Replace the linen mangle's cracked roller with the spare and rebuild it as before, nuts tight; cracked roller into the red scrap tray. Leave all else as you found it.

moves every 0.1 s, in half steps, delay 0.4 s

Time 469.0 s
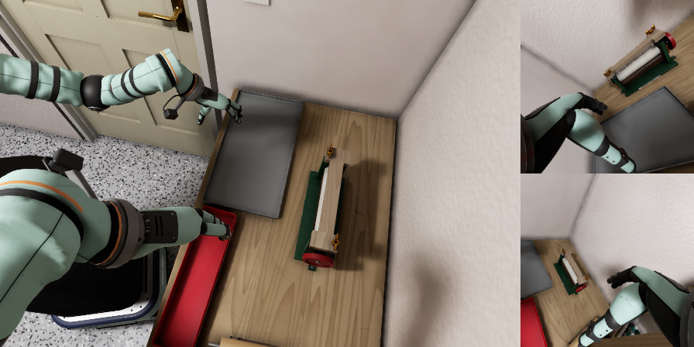C564 R476614286492599514599506515081t513490603i518589604m503590605e410595223 L476688381500600500400500491081t513510603i518411604m503410605e395684399

R513530609574528551500e539548532
R521526607579536563500e539556535
R536526599584544574500e537566536
R553528582586554584500e534570539
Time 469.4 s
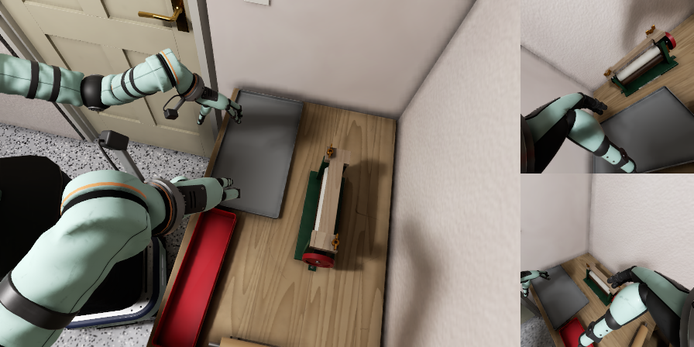C564 R478623311471577556596525514081t513490603i518589604m503590605e419602230 L476688381500600500400500491081t513510603i518411604m503410605e395684399

R571540563587564594500e531574542
R578552544586570608500e526578542 Le501500499
R564550536583564617500
R542550532579554618500
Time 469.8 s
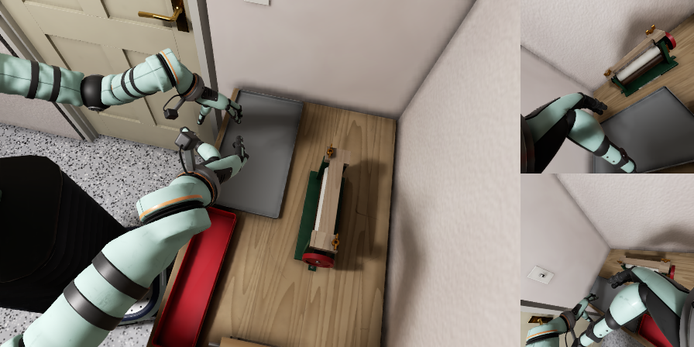C564 R483627333468523592580558514081t513490603i518589604m503590605e425611236 L476688381500600500400500491081t513510603i518411604m503410605e395684399

R528550529578550619500
R518564525577548622500
R508574520579546621500e505548537
R497582517579546621500e502546534
